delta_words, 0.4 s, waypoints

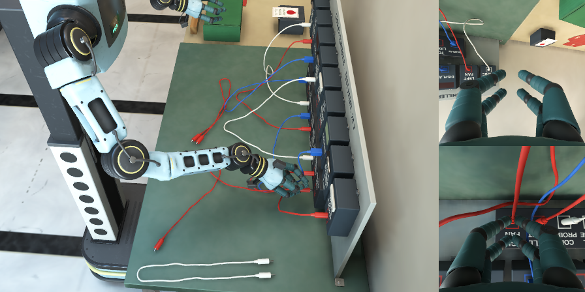R 226 1017 710, 84 53 -6, 6 0 100, 3, tips 18 -7 131, 19 11 132, -19 7 130, -19 -6 130. L -5 884 1393, 89 38 25, -27 -1 96, 18, tips 18 18 131, 19 -17 131, -19 -17 131, -19 17 131. Base. Camera 1112, 0 76 65, 100 0 0

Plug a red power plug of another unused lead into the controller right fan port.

R right 2 tipaway 0 close 3t500504498i500493497m500497498r500503498 L right 0 tipaway 0 open 1t500500500i500499500m500500500r500500500 B500500500
